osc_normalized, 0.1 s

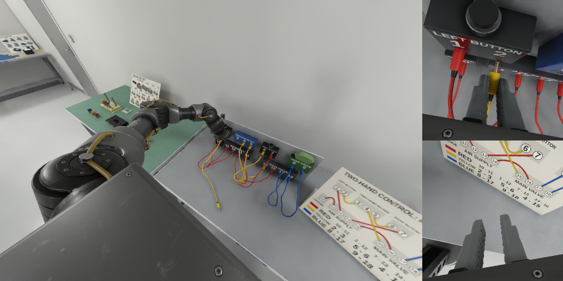R 517 -380 342, 22 11 -97, 48 -88 1, 20. L 661 394 174, 49 4 -87, 8 -100 0, 11. Base. Head 39 46. Camera 113 51 809, 54 44 -72, 63 -78 0

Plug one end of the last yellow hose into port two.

[0.000, 0.000, 0.000, 0.000, 0.000, 0.000, 0.63, 0.016, 0.002, -0.001, 0.000, 0.000, 0.000, 1.00, 0.000, 0.000, 0.000, 0.000, 0.000]
